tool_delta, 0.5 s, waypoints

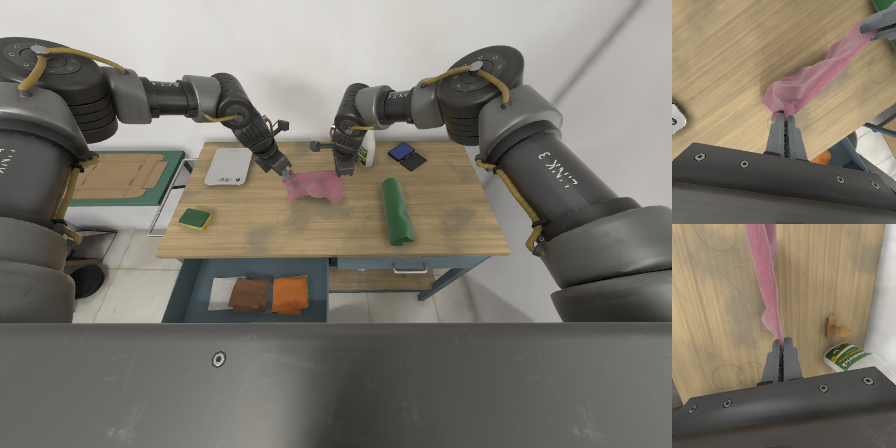R 8 559 545, -13 95 29, -19 -31 93, 3. L -163 541 511, 21 96 18, 68 -1 -74, 3. Base. Head 0 59. Camera 1575, 0 86 52, 100 0 0

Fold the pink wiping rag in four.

R498448520516503501499 L467538533498500506497 B500500500 E501499
